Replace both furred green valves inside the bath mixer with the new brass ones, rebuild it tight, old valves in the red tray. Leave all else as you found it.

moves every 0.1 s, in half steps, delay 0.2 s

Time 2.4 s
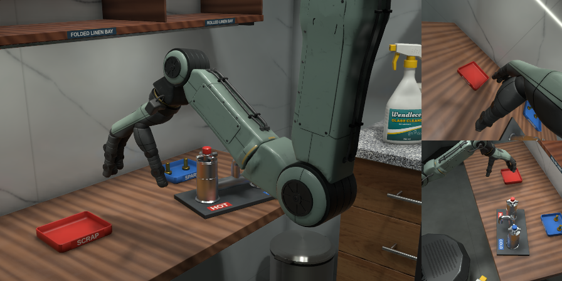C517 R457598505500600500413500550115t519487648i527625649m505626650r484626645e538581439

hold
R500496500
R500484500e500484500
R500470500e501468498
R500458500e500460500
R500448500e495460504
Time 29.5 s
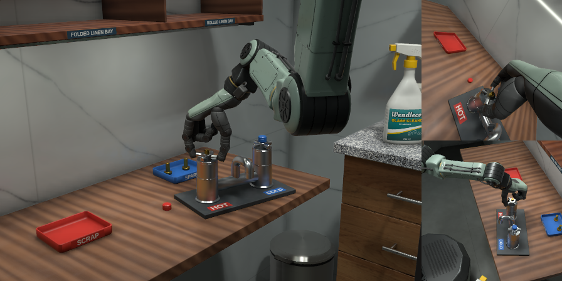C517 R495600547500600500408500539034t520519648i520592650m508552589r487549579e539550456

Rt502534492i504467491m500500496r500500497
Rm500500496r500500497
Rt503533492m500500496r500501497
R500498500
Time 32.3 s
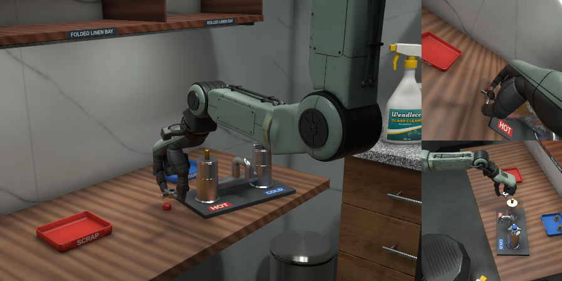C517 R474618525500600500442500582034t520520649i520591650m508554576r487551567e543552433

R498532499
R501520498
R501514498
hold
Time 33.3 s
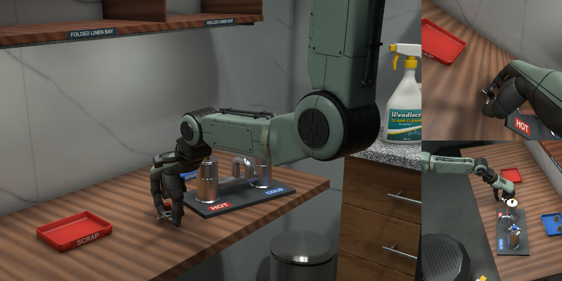C517 R472629524500600500446500584035t520519649i520591650m508554576r487551567e543552434

R500502500
R500498500t500499500i500502500
R500488500t500496500i500506500m500500501r500500501
R500476500t500495500i500507500m500499506r500498506
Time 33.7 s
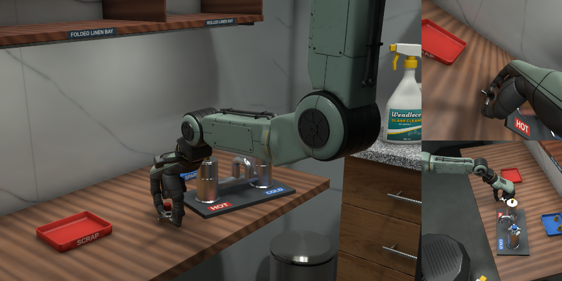C517 R472629524500600500445500583037t519517649i520593650m508554576r487551567e543552434

R500472500500502500500t500497500i500504500m500500507
R500474500m500500507r500499506
R500484500m500500506r500499506
Rt500501500m500499505r500499506
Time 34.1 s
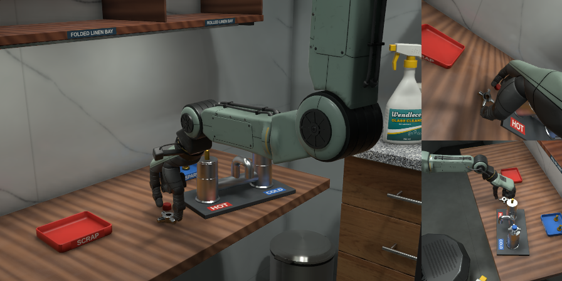C517 R472624524500600500446500584044t519513649i520599650m508554582r487549573e544552433

Rm500499505
hold
hold
Rt500497500i501503500m499500505
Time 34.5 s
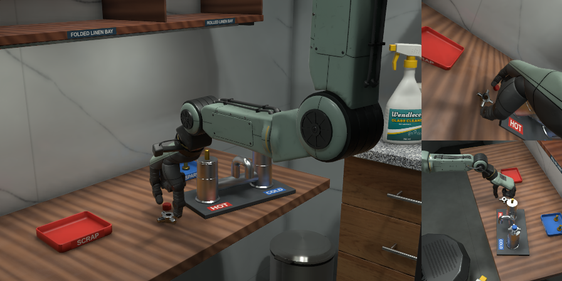C517 R472623524500600500446500584043t519514649i520599650m508553589r487548579e544552433

Rt500489501i504512501m499504525
Rt500480500i506517501m498531550
Rt500478498i507522498m500560552
Rt500484498i507515498m500565532
Rm503541508
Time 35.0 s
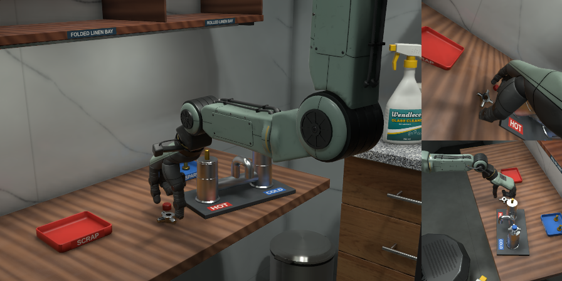C517 R472623524500600500446500584062t519503650i524611651m507558618r487548579e544552433

Rm502519500
Rm501507500
hold
R502496501t500502501i500496501m500497500
